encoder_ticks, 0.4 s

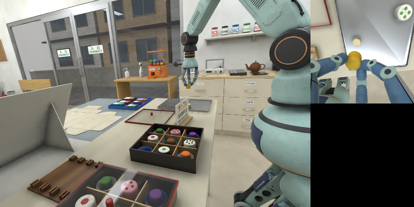R joints 39 26 102 5 47 84, 373 -312 158, -1 0 -100, -60 -80 1, 15, tips 0 -36 146, 6 1 148, -6 2 147. Torso joints 290. Base. Camera 196 653 320, 38 -88 -27, -92 -38 -7
2494,2340,3209,2110,2587,3009,15,0,-36,146,6,1,148,-6,2,147,290,0,0,2048

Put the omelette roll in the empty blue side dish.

2375,2269,3322,2104,2540,3129,15,0,-28,145,-8,-5,139,8,-4,139,290,0,0,2048
